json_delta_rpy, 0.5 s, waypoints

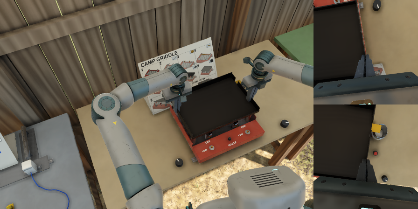R 694 -232 143, 0 0 -100, 34 -94 0, 3. L 659 135 143, 0 0 -100, -34 94 0, 3. Base. Camera -78 222 1239, 58 1 -82, -6 -100 -5

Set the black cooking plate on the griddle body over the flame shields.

{"right": {"position": {"x": -1.4, "y": -0.9, "z": -0.6}, "grip": 0.20}, "left": {"position": {"x": -2.1, "y": 1.0, "z": -0.5}, "rotation": {"roll": 0.2, "pitch": -0.4, "yaw": 0.5}, "grip": 0.18}, "base": {"forward": -0.1, "left": 0.0, "turn_left": 0.0}}
